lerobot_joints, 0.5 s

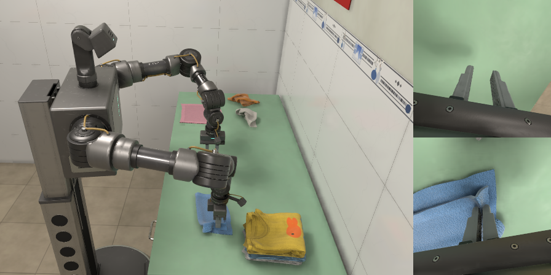R joints 90 23 -122 98 -59 -4 -9, 498 -200 810, -1 0 -100, -13 -99 0, 5. L joints 96 19 -114 97 -67 3 -111, 523 153 891, 0 0 -100, -99 14 0, 30. Torso joints 753. Base. Camera 283 -1192 1838, 13 84 -53, 99 -14 3
{"right_j1.pos": 89.6, "right_j2.pos": 23.2, "right_j3.pos": -121.6, "right_j4.pos": 97.9, "right_j5.pos": -58.8, "right_j6.pos": -4.1, "right_j7.pos": -9.1, "right_grip.pos": 4, "left_j1.pos": 96.2, "left_j2.pos": 18.6, "left_j3.pos": -114.3, "left_j4.pos": 96.9, "left_j5.pos": -67.1, "left_j6.pos": 3.2, "left_j7.pos": -110.6, "left_grip.pos": 27, "t1.pos": 752.7, "forward.pos": 0.0, "left.pos": 0.0, "turn_left.pos": 0.0}

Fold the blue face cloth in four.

{"right_j1.pos": 88.2, "right_j2.pos": 22.5, "right_j3.pos": -121.8, "right_j4.pos": 96.2, "right_j5.pos": -58.0, "right_j6.pos": -4.6, "right_j7.pos": -9.9, "right_grip.pos": 3, "left_j1.pos": 96.2, "left_j2.pos": 18.6, "left_j3.pos": -114.3, "left_j4.pos": 96.8, "left_j5.pos": -67.1, "left_j6.pos": 3.2, "left_j7.pos": -110.6, "left_grip.pos": 27, "t1.pos": 752.7, "forward.pos": -0.1, "left.pos": 0.0, "turn_left.pos": 0.0}
